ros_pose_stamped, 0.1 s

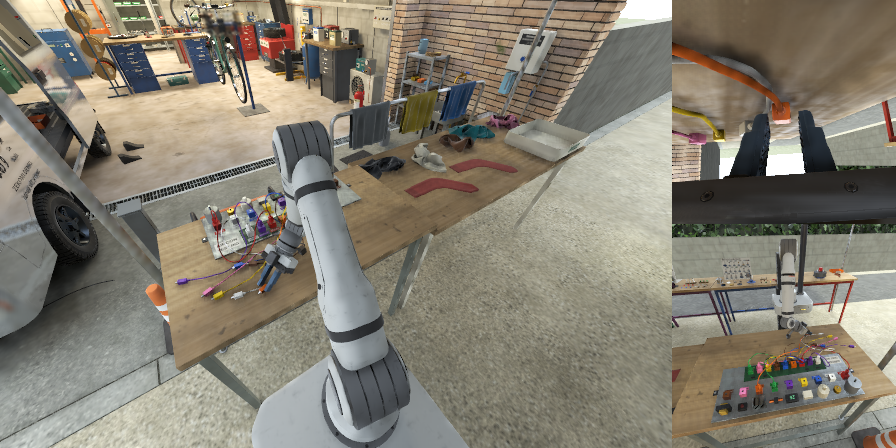R 474 67 23, -25 74 -63, -95 -31 0, 24. Base. Camera -7 105 708, 60 -39 -70, -54 -84 0
pose: {position: {x: 0.4736, y: 0.0670, z: 0.0226}, orientation: {x: -0.731, y: 0.528, z: 0.351, w: 0.253}}
gripper: {position: 0.0236}
base: {forward: 0.0000, left: 0.0000, turn_left: 0.000}

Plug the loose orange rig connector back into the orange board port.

pose: {position: {x: 0.4740, y: 0.0670, z: 0.0226}, orientation: {x: -0.731, y: 0.528, z: 0.351, w: 0.253}}
gripper: {position: 0.0000}
